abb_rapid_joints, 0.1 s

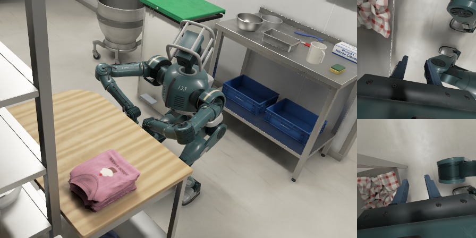R joints 91 28 -117 122 77 -87 7, 319 -155 538, 1 -34 -94, -100 0 -1, 39. L joints 94 20 -118 119 80 -65 11, 312 47 536, -1 0 -100, -100 0 1, 41. Torso joints 87. Base. Camera 1383 1145 1892, -62 -53 -58, -71 68 14
T_ROB_R: MoveAbsJ [90.5,28.1,-117.3,122.3,77.0,-86.8,6.8], vmax, fine, tool0;
T_ROB_R: g_MoveTo 39.4;
T_ROB_L: MoveAbsJ [93.8,19.8,-117.7,119.5,80.3,-65.1,10.9], vmax, fine, tool0;
T_ROB_L: g_MoveTo 40.9;
Set_torso [86.8];
Set_base [0.0,0.0,0.0];

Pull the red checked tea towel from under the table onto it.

T_ROB_R: MoveAbsJ [91.4,28.2,-117.0,122.8,77.9,-87.0,6.8], vmax, fine, tool0;
T_ROB_L: MoveAbsJ [94.9,19.9,-117.4,120.0,81.4,-65.2,10.8], vmax, fine, tool0;
Set_torso [63.2];
